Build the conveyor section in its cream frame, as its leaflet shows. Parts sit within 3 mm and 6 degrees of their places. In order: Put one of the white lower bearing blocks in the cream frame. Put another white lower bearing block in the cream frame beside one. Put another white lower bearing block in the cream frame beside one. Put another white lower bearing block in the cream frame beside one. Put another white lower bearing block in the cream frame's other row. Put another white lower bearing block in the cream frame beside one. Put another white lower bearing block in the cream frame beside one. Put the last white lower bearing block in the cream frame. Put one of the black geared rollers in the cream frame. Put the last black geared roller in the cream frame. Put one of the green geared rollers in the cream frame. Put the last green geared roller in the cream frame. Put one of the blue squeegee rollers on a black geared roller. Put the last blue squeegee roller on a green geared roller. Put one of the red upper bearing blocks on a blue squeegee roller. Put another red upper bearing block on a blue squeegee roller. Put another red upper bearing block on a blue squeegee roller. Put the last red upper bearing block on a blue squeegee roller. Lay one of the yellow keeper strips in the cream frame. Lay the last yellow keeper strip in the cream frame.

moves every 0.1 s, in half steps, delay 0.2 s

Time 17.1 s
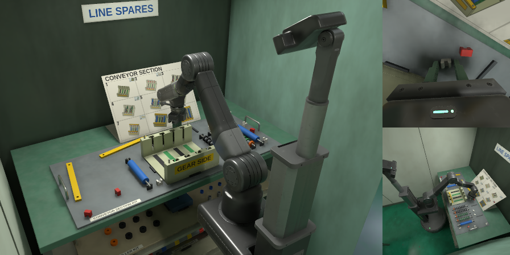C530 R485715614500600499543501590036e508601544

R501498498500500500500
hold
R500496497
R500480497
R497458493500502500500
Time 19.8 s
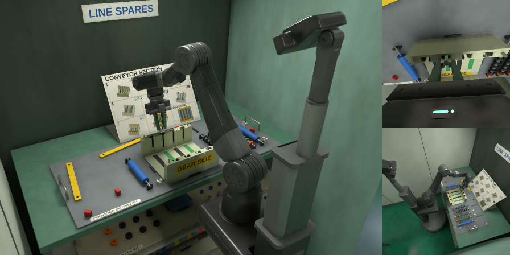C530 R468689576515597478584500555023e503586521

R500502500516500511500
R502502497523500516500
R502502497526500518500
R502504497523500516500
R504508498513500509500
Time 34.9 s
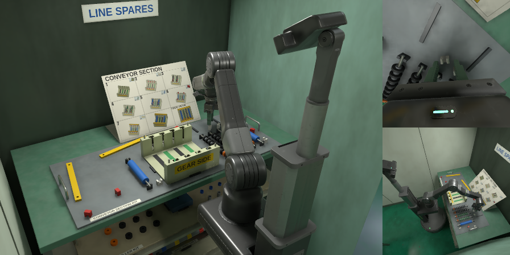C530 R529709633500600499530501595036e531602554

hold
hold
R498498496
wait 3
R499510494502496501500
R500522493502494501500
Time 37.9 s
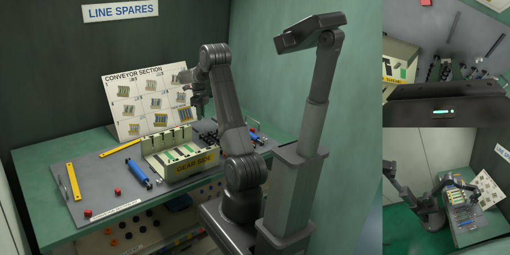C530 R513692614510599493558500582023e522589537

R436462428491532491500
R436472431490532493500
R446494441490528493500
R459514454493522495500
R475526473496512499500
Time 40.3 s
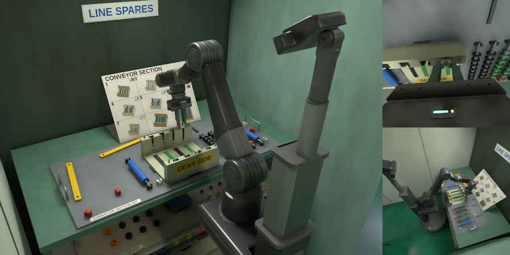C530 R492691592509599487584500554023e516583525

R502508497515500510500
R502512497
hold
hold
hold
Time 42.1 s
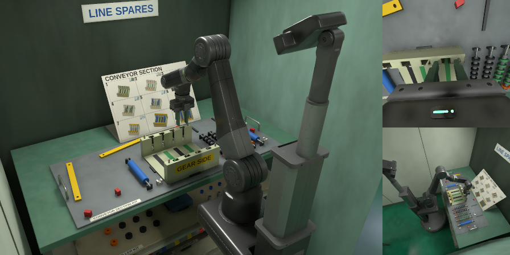C530 R493686593500600500583500556036e520578519

R567498561500474500500
R578512569500470500500
R578520569500468500500
R577526568500468500500
R575530567501468498500
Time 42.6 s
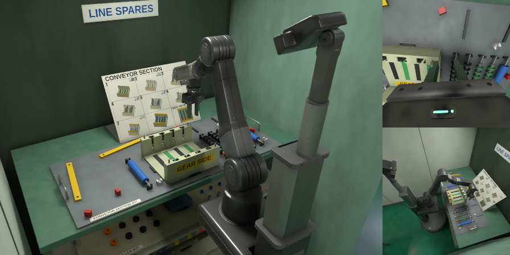C530 R509687608500600500569500572036e526582529

R575534567501468498500
R572536568500468500500
R571542567500470500500
R570546564503470500500
R563548556503470500500
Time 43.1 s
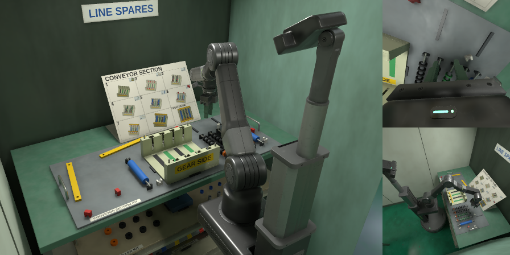C530 R529697627500600499546501589036e532593546

R553548547501474498500
R534542529501484498500
R515530513
R505514503
R501502498500500500500
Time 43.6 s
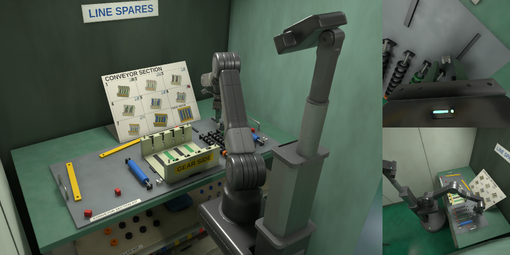C530 R541708638500600500528500596036e537604557

R500498497
hold
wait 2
R498498496
hold
R498498496
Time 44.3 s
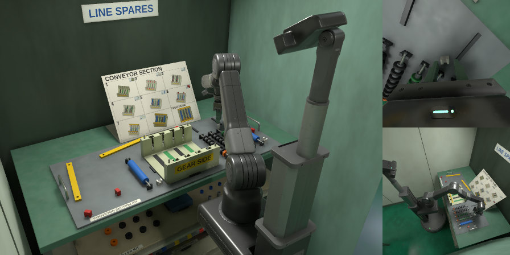C530 R541709638500600500528500596036e537604557

hold
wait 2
R501510496500496500500
R503522492500494500500
R503528492
R501524496
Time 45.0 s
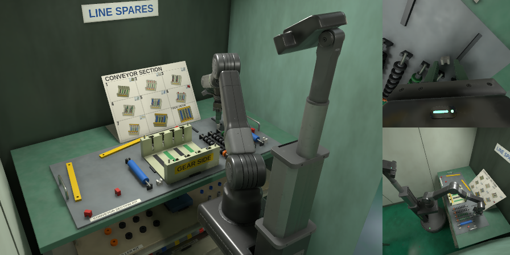C530 R541711637500600500527500596036e537605558

R500514497
R500504497
hold
hold
R498498499500500500464
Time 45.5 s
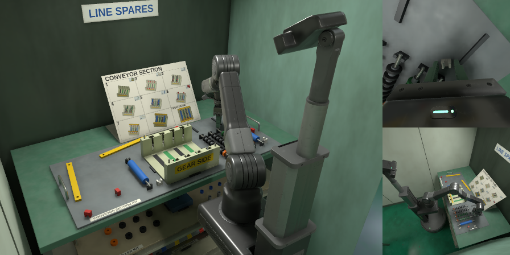C530 R541715637500600500526500597036e537606559

hold
hold
hold
hold
hold
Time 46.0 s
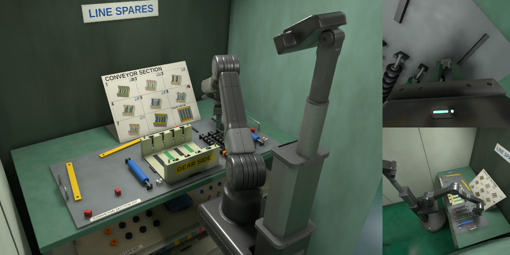C530 R541715637500600499526500597023e536606559

R499494494
R496474488
R491454474501502498500
R485440448501510496500
R478438423499518494500
R473444410497522493500
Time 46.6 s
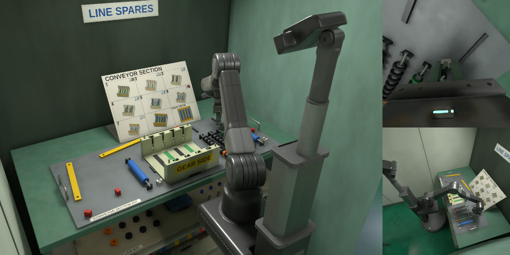C530 R540709633501600500527500596023e536599553

R470452403496522492500
R470458401496522492500
R471462399495522494500
R469466398495522494500
R467470397495522494500
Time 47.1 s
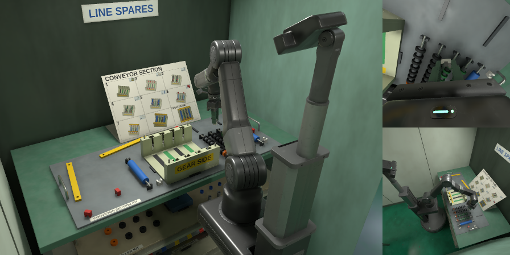C530 R533696609507600497546499589023e532583533

R467472397493522493500
R469474398493522493500
R467478397495522494500
R469480395495522494500
R470480393493522495500
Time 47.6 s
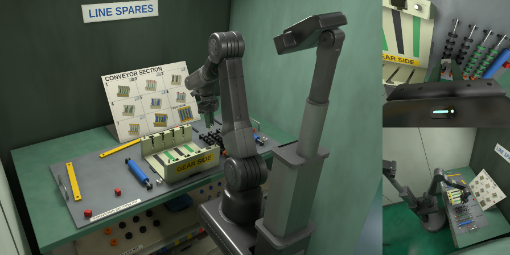C530 R523688579513599490565499576023e531573514

R467482394493524495500
R467488394493524495500
R466492395491522496500
R468498402492520497500
R472506414494516498500
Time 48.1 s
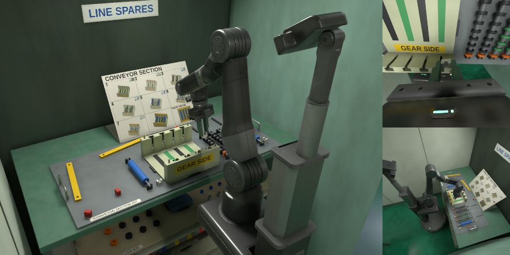C530 R516685554515597483578499563023e533567497

R481514440496510499500
R490518466
R495512487
hold
R500500500
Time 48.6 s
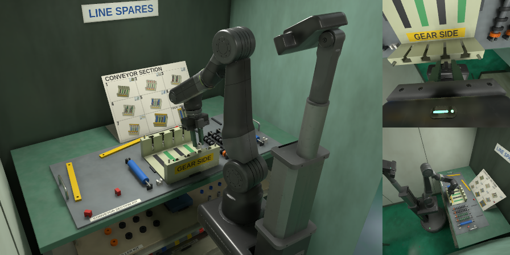C530 R510687537514597478584500555023e533566492

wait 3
R502500501
hold
R502500501
hold
hold
R500508500
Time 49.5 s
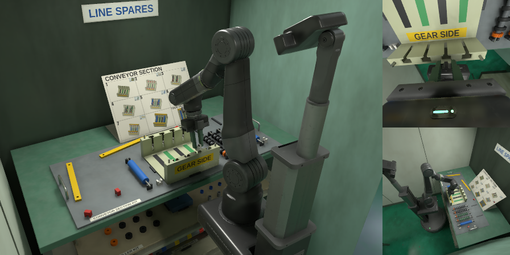C530 R510688537514597478584500555023e533566492

R502518501
R500516503503502502500
R499508502508502506500
R500502500516500511500
R501502498524500514500
R501502498526500516500
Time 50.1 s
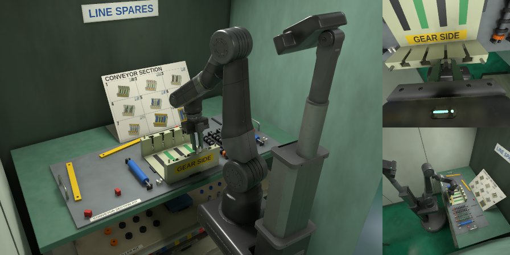C530 R510691538511598482584500554023e534566491

R501504498523500516500
R501508498513500509500
R501512498
R501510498500500500500
hold
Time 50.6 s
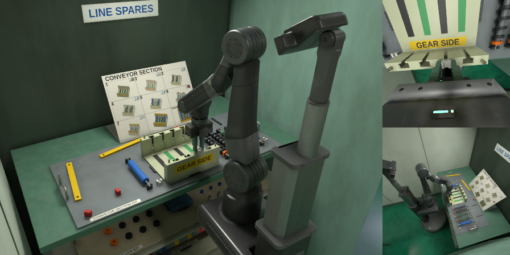C530 R510692537500600500584500554023e539564484

hold
hold
R500500500500500500513
hold
hold
hold
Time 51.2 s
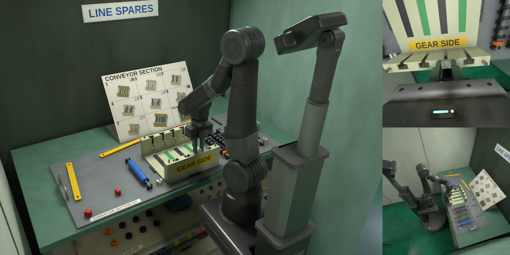C530 R510693537500600500584500554023e539564484

hold
hold
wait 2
R511480505
R523462516500504500500
R543458530500516500500
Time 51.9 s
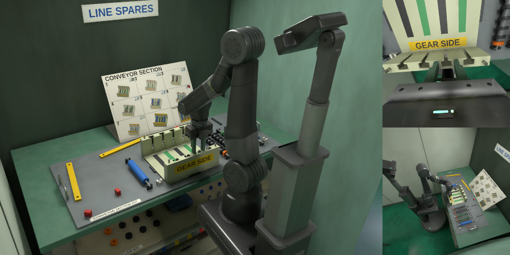C530 R511692538500600500584500554036e540564483

R561468542500526500500
R572480550500534500500
R575488553500536497500
R576494556500536497500
R576498556501536498500
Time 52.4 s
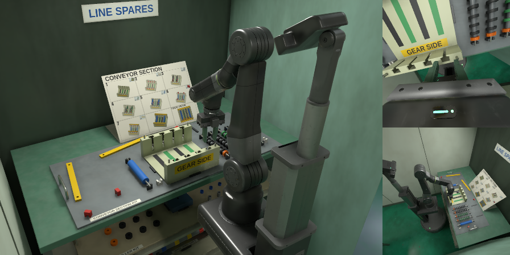C530 R527684549499600500594501533036e545564483

R577504554501538498500
R577506554501538498500
R578508557500536500500
R576512556500536500500
R577514554501536498500
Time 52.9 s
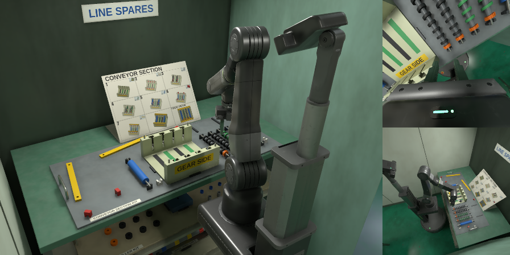C530 R547685564499600500600501500036e545565494

R575516553501538498500
R575518553500538497500
R574518554500536497500
R573520553501536498500
R572524550501536498500
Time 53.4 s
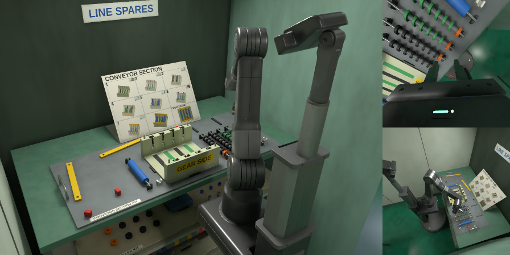C530 R567689579500600499594500466036e550570511

R572526550500536500500
R570528549500536500500
R569534548501536498500
R566540546501536498500
R557544540501532498500
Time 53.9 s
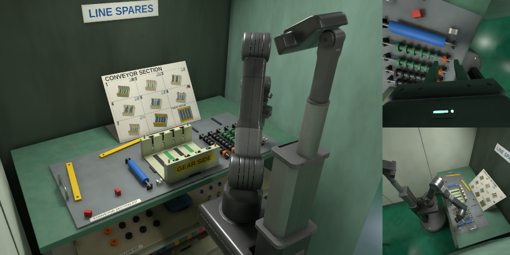C530 R587697593500600499577500437036e559578528

R549546532501526498500
R531540519503516500500
R513532509502508501500
R502516501500502500500
R501504498
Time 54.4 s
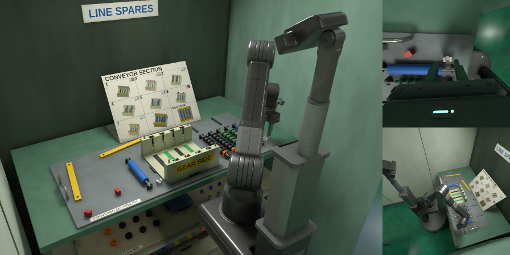C530 R598708600499600500563500422036e566587540

hold
hold
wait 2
R498498496
R496498495
hold
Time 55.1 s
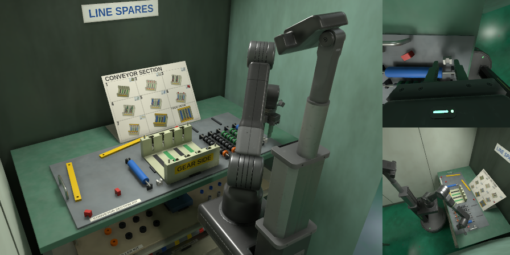C530 R598709600500600500563500422036e566588540

hold
hold
R501510496501502498500
R500522493
R500528493
R500524497
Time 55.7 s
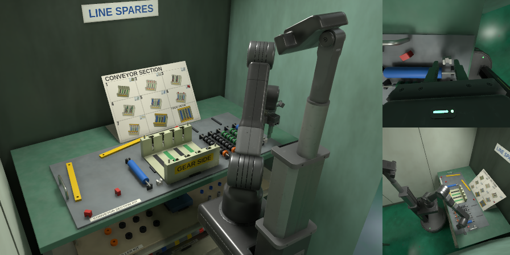C530 R598712600500600500562500422036e566588541

R500514497
hold
hold
hold
R498498499502500501464
hold
